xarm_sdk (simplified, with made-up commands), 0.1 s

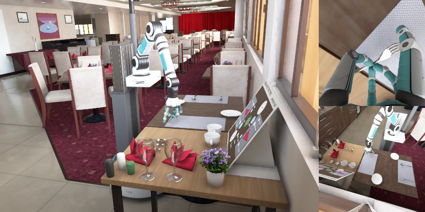R 395 -311 45, 0 0 -100, 99 -17 0, 5, tips 0 -10 133, 89 -29 145, 6 8 133, -7 10 133, -89 -29 145. Base. Camera 791 -1939 659, -28 91 -30, 96 28 -4
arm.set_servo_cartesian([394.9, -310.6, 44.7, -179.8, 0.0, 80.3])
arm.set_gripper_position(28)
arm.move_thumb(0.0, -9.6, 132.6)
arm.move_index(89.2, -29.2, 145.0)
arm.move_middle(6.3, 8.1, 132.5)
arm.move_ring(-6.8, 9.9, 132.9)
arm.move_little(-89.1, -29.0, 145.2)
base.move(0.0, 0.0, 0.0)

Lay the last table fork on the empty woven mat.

arm.set_servo_cartesian([403.2, -294.7, 41.0, -179.7, -0.1, 88.9])
arm.set_gripper_position(0)
arm.move_thumb(0.0, -3.7, 127.8)
arm.move_index(88.8, -29.2, 145.1)
arm.move_middle(3.0, 4.7, 129.1)
arm.move_ring(-4.8, 4.8, 129.8)
arm.move_little(-89.0, -29.1, 145.3)
base.move(0.0, -0.2, 0.0)
